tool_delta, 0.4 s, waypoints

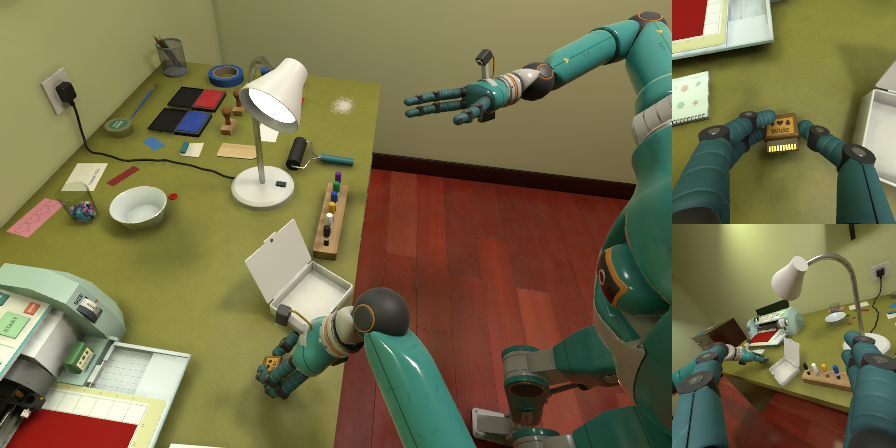R 197 390 659, -90 7 -43, -38 37 85, 126, tips 0 -75 146, 12 74 147, -12 74 147. L -70 629 288, -63 78 8, 28 13 95, 29, tips 0 24 145, 12 -17 145, -12 -28 147. Camera 1422, 3 72 69, 100 -4 0

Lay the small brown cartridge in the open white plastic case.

L519559467488504515488t500500500i500495501m500507499
